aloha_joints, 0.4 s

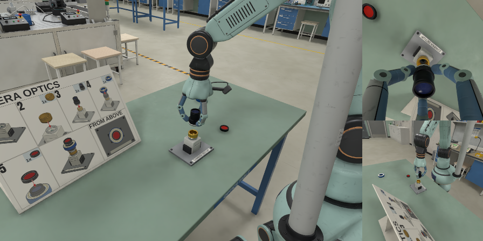R joints -39 7 116 -8 48 -74, 304 246 140, 0 0 -100, -47 88 0, 34, tips 0 -23 146, 23 14 146, -22 13 146. Torso joints 219. Base. Camera -250 598 551, 74 -40 -54, -45 -89 5
[-0.673, 0.127, 2.032, -0.148, 0.846, -1.294, 0.24, 0.000, -0.023, 0.146, 0.023, 0.014, 0.146, -0.022, 0.013, 0.146, 0.219, 0.000, 0.000, 0.000]

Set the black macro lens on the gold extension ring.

[-0.667, 0.142, 2.041, -0.150, 0.822, -1.291, 0.14, 0.000, -0.014, 0.143, 0.010, 0.008, 0.141, -0.009, 0.006, 0.141, 0.219, 0.000, 0.000, 0.000]
